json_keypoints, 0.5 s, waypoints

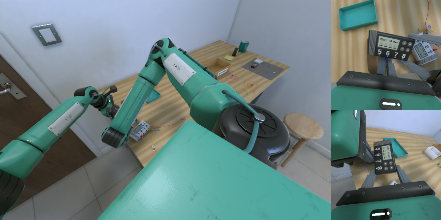R 539 -288 87, 54 -71 -46, -51 -71 49, 60. L 607 -281 82, -8 -52 -85, -86 47 -20, 7. Camera 106 -63 642, 42 -51 -75, -77 -64 0
{"right": {"points": [474.2, -203.0, 142.5, 558.9, -259.7, 67.7, 518.2, -316.0, 106.5]}, "left": {"points": [616.9, -218.7, 184.5, 595.7, -274.4, 79.5, 618.7, -287.1, 85.0]}}

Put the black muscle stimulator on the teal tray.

{"right": {"points": [474.6, -202.5, 142.1, 556.5, -263.3, 70.1, 520.7, -312.2, 104.2]}, "left": {"points": [617.5, -218.3, 186.2, 589.3, -270.7, 79.9, 625.0, -290.8, 88.6]}}
